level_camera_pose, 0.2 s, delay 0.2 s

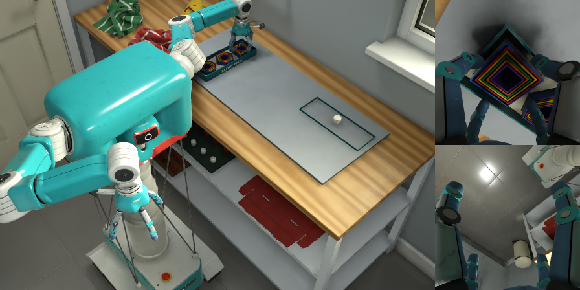R -218 1071 716, 0 100 0, 74 0 67, 126, tips 0 -73 123, 72 0 123, 0 72 123, -72 0 123. L 83 1399 1839, 1 100 2, 63 1 -78, 79, tips 0 47 123, 46 0 123, 0 -46 123, -46 0 123. Base. Camera 1459, -1 75 67, 100 2 0
R445768429500600500574500567126t500500500i500500500m500500500r500500500 L521850710501600502563501422079t500500500i500500500m500500500r500500500 B500500500

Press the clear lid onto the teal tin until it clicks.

L528846701501600502569501428053t500486500i486500500m500514500r514500500
